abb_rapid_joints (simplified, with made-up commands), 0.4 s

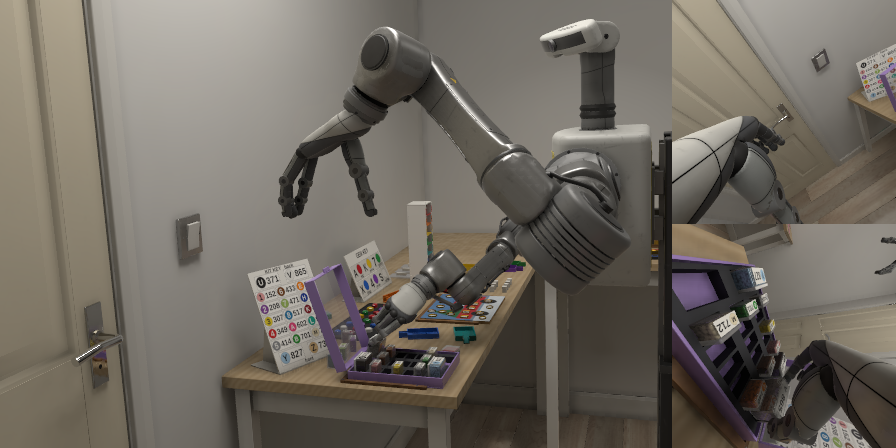R joints 33 51 -73 121 -4 -32 6, 543 -66 59, 70 9 -71, 0 99 12, 33, tips 13 16 134, 17 82 135, 7 48 68, -12 47 60. L joints -17 85 61 130 96 -96 32, 394 515 455, 0 0 -100, -100 0 0, 104, tips 9 10 133, 25 -112 135, 7 -113 135, -11 -113 131. Torso joints 750. Base. Camera -41 1554 609, 38 -91 -16, -93 -37 -6
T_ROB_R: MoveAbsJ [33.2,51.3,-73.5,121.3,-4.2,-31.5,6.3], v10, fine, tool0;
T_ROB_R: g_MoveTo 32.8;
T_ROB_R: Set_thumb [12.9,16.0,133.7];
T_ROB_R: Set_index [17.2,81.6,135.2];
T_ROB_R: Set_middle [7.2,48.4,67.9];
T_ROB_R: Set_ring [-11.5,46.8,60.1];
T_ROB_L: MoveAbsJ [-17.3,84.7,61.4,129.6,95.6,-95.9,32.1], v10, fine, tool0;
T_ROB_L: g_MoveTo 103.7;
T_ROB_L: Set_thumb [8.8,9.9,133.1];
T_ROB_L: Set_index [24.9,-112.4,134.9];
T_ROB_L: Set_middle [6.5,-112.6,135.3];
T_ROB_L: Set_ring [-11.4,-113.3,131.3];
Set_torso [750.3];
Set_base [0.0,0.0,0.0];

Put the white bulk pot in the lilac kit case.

T_ROB_R: MoveAbsJ [38.9,52.0,-77.5,121.4,3.4,-33.9,6.2], v60, fine, tool0;
T_ROB_R: g_MoveTo 17.7;
T_ROB_R: Set_thumb [10.8,31.4,131.8];
T_ROB_R: Set_index [18.7,65.0,132.1];
T_ROB_R: Set_middle [7.2,47.7,68.0];
T_ROB_R: Set_ring [-11.6,46.8,60.1];
T_ROB_L: MoveAbsJ [-17.3,84.9,61.3,129.6,95.6,-95.8,32.2], v10, fine, tool0;
Set_base [-0.1,0.2,0.0];
